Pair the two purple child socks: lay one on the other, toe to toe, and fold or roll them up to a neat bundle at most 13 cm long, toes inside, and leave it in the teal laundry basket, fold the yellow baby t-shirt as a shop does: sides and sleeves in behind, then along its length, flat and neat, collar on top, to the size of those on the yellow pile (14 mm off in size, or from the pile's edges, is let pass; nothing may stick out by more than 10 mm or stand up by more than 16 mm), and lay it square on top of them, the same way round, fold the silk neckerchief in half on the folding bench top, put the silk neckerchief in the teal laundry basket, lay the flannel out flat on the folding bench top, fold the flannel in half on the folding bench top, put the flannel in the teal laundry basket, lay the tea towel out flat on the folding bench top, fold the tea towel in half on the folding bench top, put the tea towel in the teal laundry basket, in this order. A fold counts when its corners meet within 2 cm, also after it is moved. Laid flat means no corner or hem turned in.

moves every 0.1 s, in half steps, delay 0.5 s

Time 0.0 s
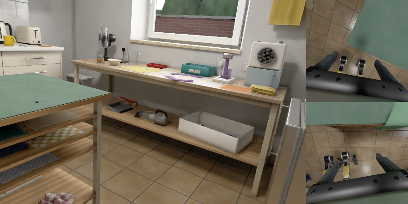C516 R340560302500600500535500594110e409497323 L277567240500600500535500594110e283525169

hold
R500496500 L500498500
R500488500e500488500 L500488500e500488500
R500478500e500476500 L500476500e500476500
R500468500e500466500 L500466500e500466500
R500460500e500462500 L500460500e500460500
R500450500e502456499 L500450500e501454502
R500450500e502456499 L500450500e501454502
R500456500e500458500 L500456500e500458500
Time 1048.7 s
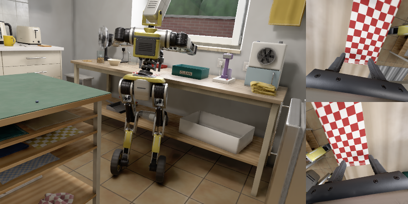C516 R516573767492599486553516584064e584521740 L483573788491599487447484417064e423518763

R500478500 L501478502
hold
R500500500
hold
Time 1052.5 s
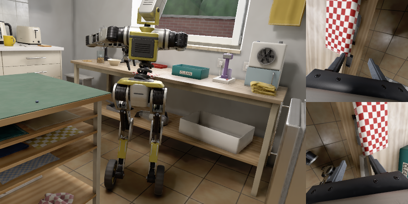C516 R497573732525589539548454575071e554514712 L461573754525589538452546425071e383521699

R503514503524500485500 L500514506525500484500
R503512503519500489500 L504512505521502488500e496538467
R503510503517500489500 L505510503517502489500e501560455
R503510503517500489500 L507508502517502489500e513584441
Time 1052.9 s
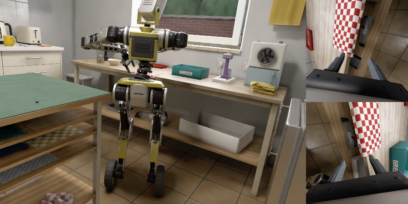C516 R497576732535576555541435564071e544513713 L461576755535576555459566436071e378525691

R500508503515500490500 L500508503516500491500e524596427
R501508502513500491500 L497510503515498493500e530588427
R503508503513500491500 L494510505513496491500e534574435
R503510503513500491500e485524492 L497510505515498490500e536562441
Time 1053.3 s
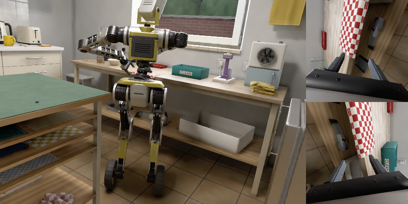C516 R498579733543561567533420551071e536514712 L462579756544560567467580449071e377534683

R501508504516500491500e485526492 L498510504515500490500e536552446
R501506502512500492500 L500510503512500492500
R501504502508500494500 L500506500509498495500
R501502502 L500502500
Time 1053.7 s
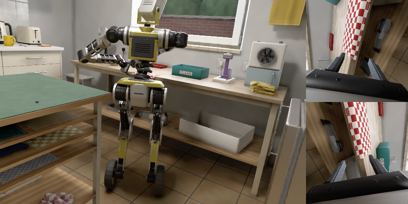C516 R498581733547549573526413542071e531517710 L462581757547549573473587459071e382552668

L500500500502500499500
hold
hold
hold
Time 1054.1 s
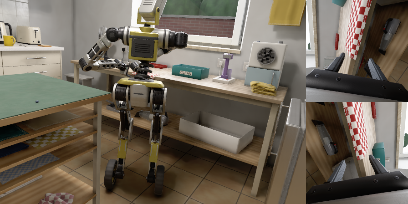C516 R498583734550539578521408533071e528521709 L461583758550539577479592467071e387559660

hold
R501500502
hold
R501500502
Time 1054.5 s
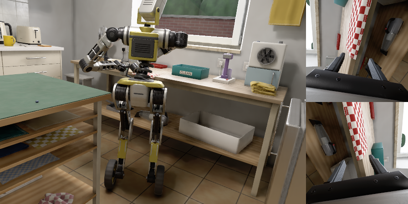C516 R498583734550538578520407532071e528522709 L461583758550537578480593468071e388560659

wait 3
R506504510500500500495 L508504512500500500494e517512504
R514508522500500500490 L514508522500500500489e529522509
R516508528 L516508528e534524513
R516508528501500502495 L515508527500500500495e533522514
R515508527 L515508527e533520514
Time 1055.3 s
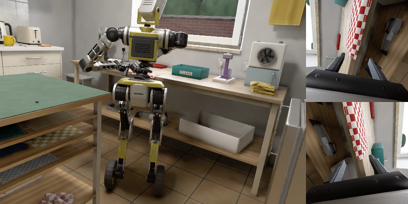C516 R499583734550538578520407532071e528521709 L461583758550537578480593468071e387560659

R515508527 L515508527e533518514
R512504524 L512504524e529514512
R512502521499500498496 L511502519500500500497e523510512
R511502517 L511500517e523508512
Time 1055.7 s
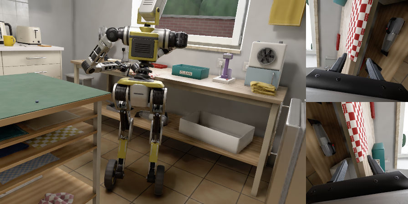C516 R501584739550538578520407532056e531521710 L464584763550537578480593468055e394564662

R511500517500500500500 L513500518e522508513
R511500519 L513500518
R510500518 L510500518
R506496510 L505498509
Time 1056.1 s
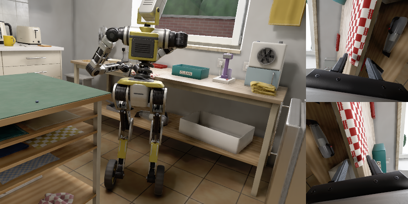C516 R504586744550538578520407532052e533520710 L467586768550537578480593469052e400567665

R501494502 L501494502
R497492497 L499492498
R497492497 L497492497
R497492497 L496492495
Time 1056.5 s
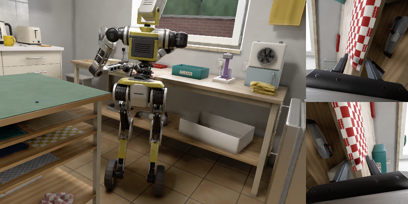C516 R507586749550538578520407532052e535519711 L470586772550537578480593469052e404569668

R498492494 L496492495
R498492494 L496492495
R498492494 L498492494
R496492495 L498490494
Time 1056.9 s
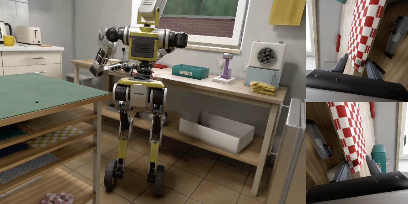C516 R507584749550538578520407532052e536518711 L470584772550537578480593469052e404568668

R496492495 L496492495
R496490495 L496492495
R496490495 L499492496
R499490498 L500490497
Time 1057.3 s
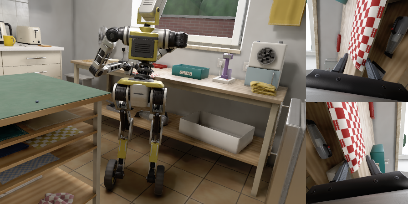C516 R507583748550538578520407532052e536517711 L469583771550537578480593469052e403568667

R500490500 L500490500
L498492501
hold
hold
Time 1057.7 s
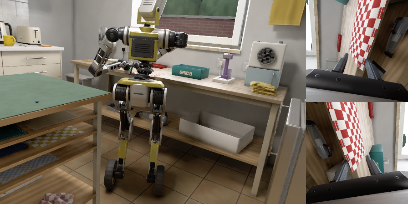C516 R506580746550538578520407532052e536516711 L468581770550537578480593469052e402568667

hold
R503500503500500500493 L503502503500500500493
R504502505500500500488 L504502505500500500488
R505502506 L505502506
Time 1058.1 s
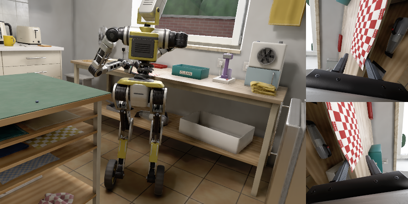C516 R506579746550538578520407532052e536516712 L468579770550537578480593469052e402568667

R504502505500500500495 L504502505500500500494
R504502507 L504502505
R504502507500500500493 L502502506500500500493
R503504503 L503504503
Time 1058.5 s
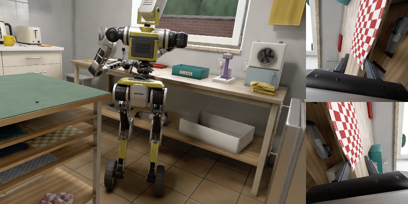C516 R506579747550538578520407532040e536516712 L469579771550537578480593469040e403568667

R499506498500500500493 L500506500500500500493
R497508497 L497508497
R497508497500500500493 L497508497500500500493
R499508496 L497508497
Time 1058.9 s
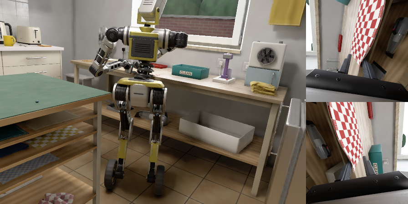C516 R507580748550538578520407532028e537516712 L469580772550537578480593469027e404568668

R497506497 L499508498
R499504498 L499506498
hold
hold
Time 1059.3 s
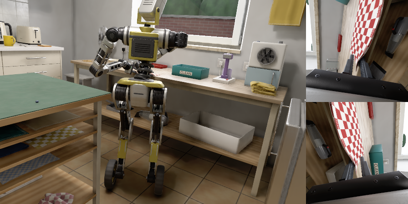C516 R507581748550538578520407532014e536517711 L469581771550537578480593469013e404568668

hold
R500500500500500500497 L500500500500500500497
hold
R500500500500500500497 L500500500500500500497
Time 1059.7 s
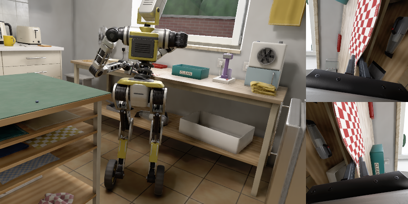C516 R506582748550538578520407532014e536518711 L469582771550537578480593469013e404568667

hold
R500500500500500500497 L500500500500500500497
hold
hold
L500500500500500500507
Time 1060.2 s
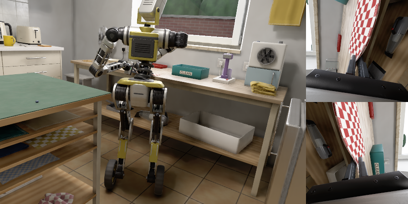C516 R506582748550538578520407532005e536518711 L469582771550537578480593469003e404568667

hold
R500500500500500500507
hold
hold
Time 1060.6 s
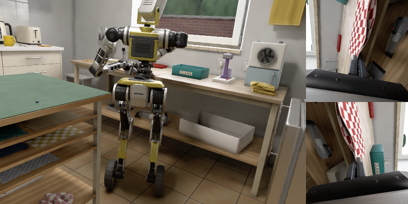C516 R506582748550538578520407532003e536518711 L469582771550537578480593469003e404568667

hold
hold
R500500500500500500490 L500500500500500500490
hold
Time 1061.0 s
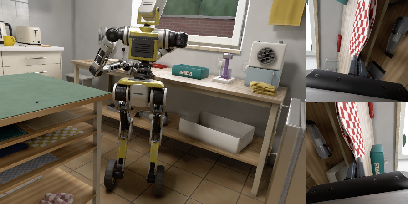C516 R506582748550538578520407532003e536518711 L469582771550537578480593469003e404568667

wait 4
R501494502498500501500 L501496502497500503500
R501490502495500504500 L501490502494500502500
R503486503491500505500 L503484503493500504500
R502482506490500506500 L501482504490500506500e497490524
R502478506488500508500 L504476505488500508500e497488531
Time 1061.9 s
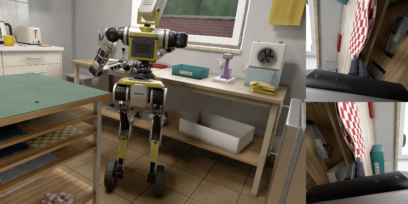C516 R506582748550538578520407532003e536518711 L469582771550537578480593469003e404568667

R504476505488500508500e521466506 L504476505487500509500
R504476505487500509500e522468505 L504476505487500509500
R502474506487500509500 L502474506487500509500
R505472506487500509500 L504472507485500510500
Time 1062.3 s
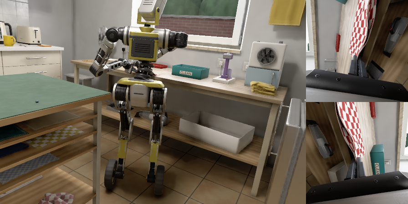C516 R507579748548544576523410537003e539514712 L469579772549543576477590464003e404567670

R505470506485500510500 L505470506485500510500
R504468507485500510500 L505468506485500510500
R504466507482500510500 L506468508482500510500
R506466508482500510500 L505466509482500510500
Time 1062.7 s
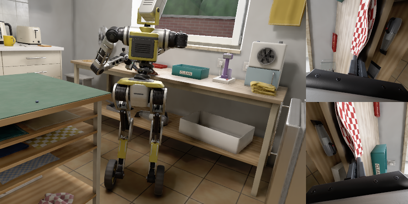C516 R508573749545555571530416546003e545508713 L470573773545555571471584454003e404565678

R506464508483500511500 L506464508482500510500
R505464506483500511500 L507462505482500513500
R505462503482500510500 L505462503482500513500
R505462503482500510500 L504462502482500510500
